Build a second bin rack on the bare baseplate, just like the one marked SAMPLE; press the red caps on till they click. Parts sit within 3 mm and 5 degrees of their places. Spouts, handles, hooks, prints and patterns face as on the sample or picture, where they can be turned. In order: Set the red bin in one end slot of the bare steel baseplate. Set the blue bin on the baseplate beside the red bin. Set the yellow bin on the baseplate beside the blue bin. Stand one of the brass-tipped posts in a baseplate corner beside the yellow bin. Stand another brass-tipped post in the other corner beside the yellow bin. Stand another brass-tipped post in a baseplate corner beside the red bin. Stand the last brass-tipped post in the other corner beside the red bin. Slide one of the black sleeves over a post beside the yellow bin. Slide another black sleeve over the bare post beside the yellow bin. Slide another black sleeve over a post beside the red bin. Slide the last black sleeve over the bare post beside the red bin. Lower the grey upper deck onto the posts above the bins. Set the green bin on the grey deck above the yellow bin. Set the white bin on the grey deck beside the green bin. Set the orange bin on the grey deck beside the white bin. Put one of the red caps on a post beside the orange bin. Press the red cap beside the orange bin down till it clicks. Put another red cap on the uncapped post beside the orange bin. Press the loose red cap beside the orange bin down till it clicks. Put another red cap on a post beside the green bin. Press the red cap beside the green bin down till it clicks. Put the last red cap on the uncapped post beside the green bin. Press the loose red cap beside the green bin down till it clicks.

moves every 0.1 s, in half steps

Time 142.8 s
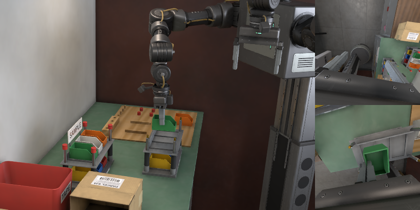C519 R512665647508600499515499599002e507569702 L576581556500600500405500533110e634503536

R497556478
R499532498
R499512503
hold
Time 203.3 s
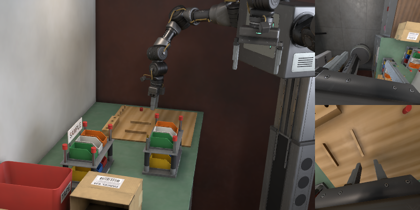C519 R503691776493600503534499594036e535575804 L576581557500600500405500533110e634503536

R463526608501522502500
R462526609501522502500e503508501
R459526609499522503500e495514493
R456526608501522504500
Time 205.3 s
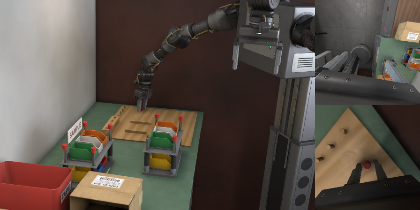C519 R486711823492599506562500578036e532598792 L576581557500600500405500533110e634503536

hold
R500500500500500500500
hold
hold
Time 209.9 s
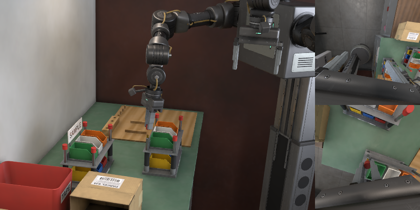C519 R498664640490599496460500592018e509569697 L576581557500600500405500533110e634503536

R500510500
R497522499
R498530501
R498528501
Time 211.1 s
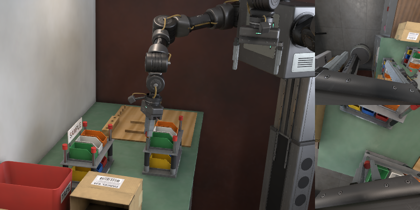C519 R497671639490599496460500592018e510574696 L576581557500600500405500533110e634503536

hold
R500504500
R500508500500500500510
R500508500500500500506
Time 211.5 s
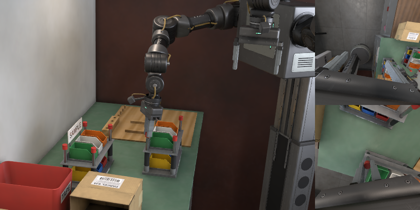C519 R497672639491600496461500592018e510575696 L576581557500600500405500533110e634503536

hold
hold
R503498501
R503484501
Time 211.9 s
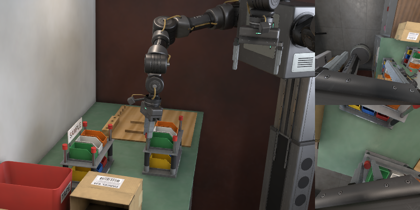C519 R497673639491600496460500592024e510575696 L576581557500600500405500533110e634503536

R500472500502500499500
R498474501506500491500
R500486500509500482500
R502496499506500484500
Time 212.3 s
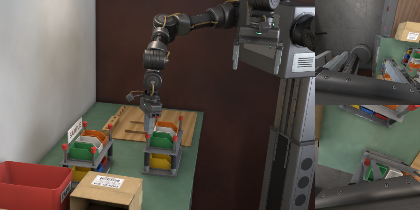C519 R497668640497600499460500592024e511573694 L576581557500600500405500533110e634503536

hold
hold
R499498503500500500476
hold
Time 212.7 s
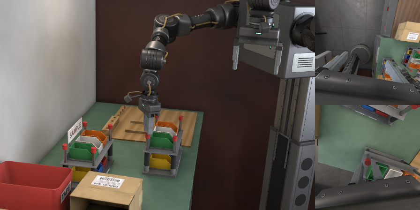C519 R497668639500600500460500592024e511573693 L576581556500600500405500533110e634503536

hold
hold
hold
hold
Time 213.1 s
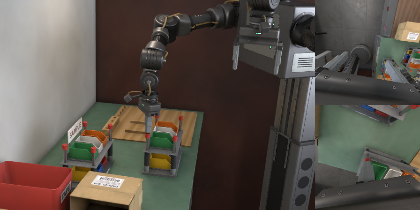C519 R497668639500600500460500592000e511573693 L576581556500600500405500533110e634503536

R500502500
R501510502
R501518502
R501520502
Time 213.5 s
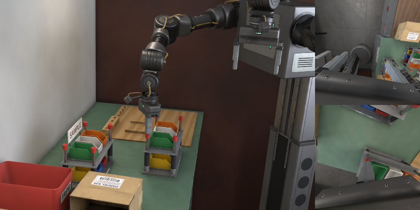C519 R497670640500600500460500592000e512574693 L576581557500600500405500533110e634503536

R501522502
R499528503
R499532503
R498534504
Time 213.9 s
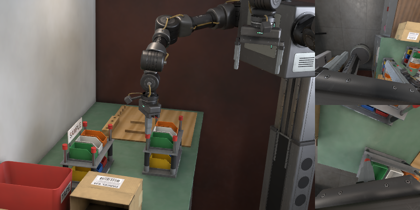C519 R498670639499600499461500592000e512574692 L577581557500600500405500533110e634503536

R498536504
hold
hold
hold
R499520503
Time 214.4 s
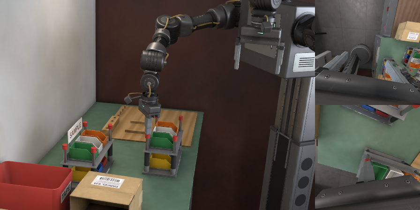C519 R497670640499600499461500592000e512574692 L577581557500600500405500533110e634503536

R501502502
R502474503
R507446507502500499540
R532430529500500500540e475442542
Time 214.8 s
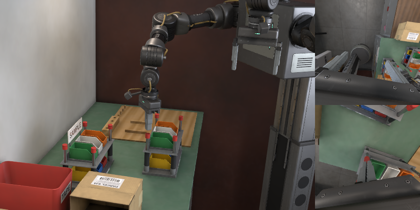C519 R498664640500600500460500592009e510571694 L576581556501600500405500533110e634503536

R559432554500500500540e468434556
R573444571500500500540e470442569
R571452570500500500540
R557464558501500497535
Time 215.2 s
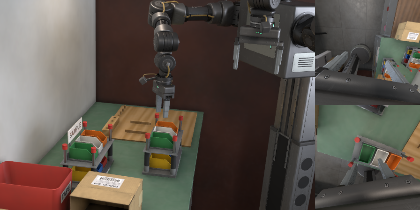C519 R512652653499600499460500592067e505560707 L577581557500600500405500533110e634503536

R539476539e492476530
R521488520502500499500e496482512
R510496508e498490504
Re501496497
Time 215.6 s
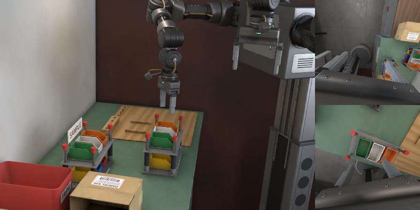C519 R516650657500600500460500592080e504556711 L576581556500600500405500533110e634503536

hold
hold
hold
hold
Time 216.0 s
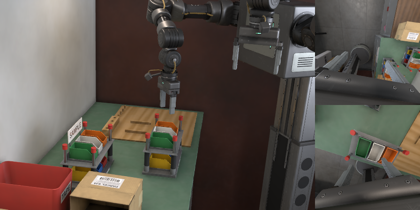C519 R516650657500600500460500592080e504556710 L576581557500600500405500533110e634503536

hold
hold
hold
hold
hold
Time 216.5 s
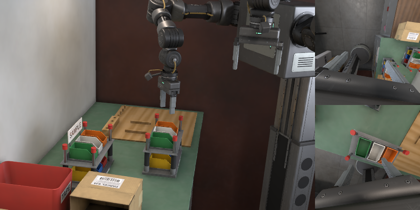C519 R516650657500600500460500592080e504556710 L576581557500600500405500533110e634503536

hold
hold
hold
hold
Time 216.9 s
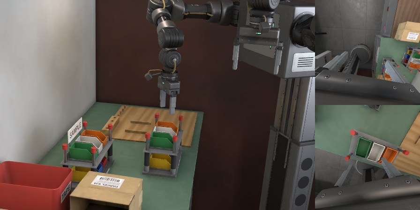C519 R516650657500600500460500592080e504556710 L576581557500600500405500533110e634503536

done
